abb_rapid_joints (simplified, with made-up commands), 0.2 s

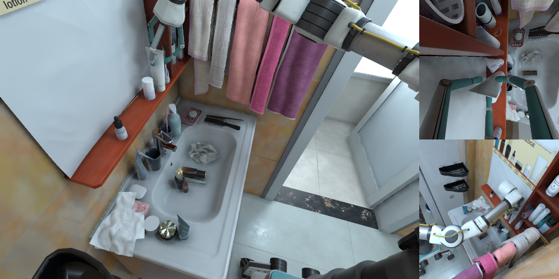R joints 90 43 -66 51 -111 86 37, 774 -391 530, 37 -5 -93, -78 52 -34, 35, tips 0 -24 199, 21 13 200, -21 11 200. Torso joints 508. Base. Camera 453 211 895, 13 -65 -75, -96 -27 6
MoveAbsJ [89.8,42.5,-66.0,51.0,-111.0,86.4,37.1], v10, fine, tool0;
g_MoveTo 35.1;
Set_thumb [0.0,-23.7,199.4];
Set_index [21.0,12.6,199.8];
Set_middle [-20.7,11.5,199.8];
Set_torso [508.3];
Set_base [0.0,0.0,0.0];

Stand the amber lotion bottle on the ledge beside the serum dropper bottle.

MoveAbsJ [89.9,42.4,-66.0,51.1,-111.0,86.6,37.2], v20, fine, tool0;
g_MoveTo 33.4;
Set_thumb [0.0,-24.0,199.3];
Set_index [20.7,12.4,199.2];
Set_middle [-19.7,11.5,199.8];
